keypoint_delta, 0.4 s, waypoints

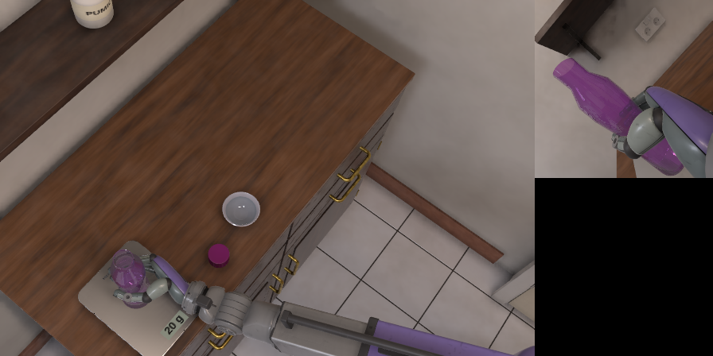R -199 1221 366, -96 2 -27, -28 -3 96, 25, tips 16 27 120, 20 72 123, 4 62 123, -12 70 119, -28 100 99. Camera 1335, 6 90 44, 100 -7 0

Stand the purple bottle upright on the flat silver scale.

R500500499501502498499502507t500499500i500502500m500502500r500501500l500502499
